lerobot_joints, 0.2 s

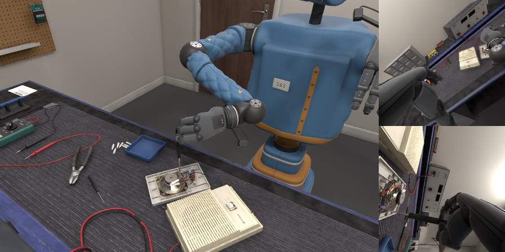R joints 98 14 -106 88 11 -110 45, 651 -185 148, 29 -91 -31, 92 17 34, 0, tips 17 34 108, 25 55 109, 6 45 64, -14 43 56. L joints 115 51 -67 125 85 -104 71, 439 202 280, 0 0 -100, -100 0 0, 96, tips 17 13 122, 29 -106 123, 6 -107 125, -18 -107 121. Torso joints 328. Camera 1105 159 548, -69 -46 -55, -55 83 0
{"right_j1.pos": 97.9, "right_j2.pos": 14.3, "right_j3.pos": -105.8, "right_j4.pos": 88.3, "right_j5.pos": 10.7, "right_j6.pos": -110.2, "right_j7.pos": 44.9, "right_grip.pos": 0, "right_thumb_x.pos": 16.9, "right_thumb_y.pos": 33.9, "right_thumb_z.pos": 108.1, "right_index_x.pos": 24.6, "right_index_y.pos": 54.8, "right_index_z.pos": 108.7, "right_middle_x.pos": 5.6, "right_middle_y.pos": 44.8, "right_middle_z.pos": 63.7, "right_ring_x.pos": -13.6, "right_ring_y.pos": 43.2, "right_ring_z.pos": 56.4, "left_j1.pos": 114.7, "left_j2.pos": 50.6, "left_j3.pos": -67.1, "left_j4.pos": 124.7, "left_j5.pos": 84.8, "left_j6.pos": -103.5, "left_j7.pos": 71.1, "left_grip.pos": 100, "left_thumb_x.pos": 16.9, "left_thumb_y.pos": 12.6, "left_thumb_z.pos": 122.0, "left_index_x.pos": 29.1, "left_index_y.pos": -106.0, "left_index_z.pos": 123.5, "left_middle_x.pos": 5.6, "left_middle_y.pos": -106.9, "left_middle_z.pos": 124.6, "left_ring_x.pos": -18.0, "left_ring_y.pos": -107.0, "left_ring_z.pos": 121.0, "t1.pos": 327.8}

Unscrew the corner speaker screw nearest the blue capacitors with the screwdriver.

{"right_j1.pos": 96.4, "right_j2.pos": 9.5, "right_j3.pos": -103.7, "right_j4.pos": 79.0, "right_j5.pos": 12.8, "right_j6.pos": -114.2, "right_j7.pos": 44.1, "right_grip.pos": 0, "right_thumb_x.pos": 19.9, "right_thumb_y.pos": 41.9, "right_thumb_z.pos": 104.1, "right_index_x.pos": 23.6, "right_index_y.pos": 45.8, "right_index_z.pos": 102.7, "right_middle_x.pos": 5.6, "right_middle_y.pos": 44.8, "right_middle_z.pos": 62.7, "right_ring_x.pos": -13.5, "right_ring_y.pos": 43.3, "right_ring_z.pos": 56.4, "left_j1.pos": 114.7, "left_j2.pos": 50.6, "left_j3.pos": -67.0, "left_j4.pos": 124.7, "left_j5.pos": 84.8, "left_j6.pos": -103.5, "left_j7.pos": 71.1, "left_grip.pos": 100, "left_thumb_x.pos": 16.9, "left_thumb_y.pos": 12.6, "left_thumb_z.pos": 122.0, "left_index_x.pos": 29.1, "left_index_y.pos": -106.0, "left_index_z.pos": 123.5, "left_middle_x.pos": 5.6, "left_middle_y.pos": -106.9, "left_middle_z.pos": 124.6, "left_ring_x.pos": -18.0, "left_ring_y.pos": -107.0, "left_ring_z.pos": 121.0, "t1.pos": 327.8}
